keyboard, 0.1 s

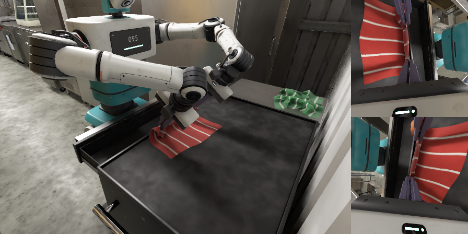R -42 373 555, -33 79 52, 63 59 -50, 4. L 55 373 663, -58 79 19, -64 -59 50, 5. Base. Camera 1382, 0 53 85, 100 0 0

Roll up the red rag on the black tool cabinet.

R> d5 f3 s5 i2 j2 x1 L> d5 f3 s5 i2 j2 z2
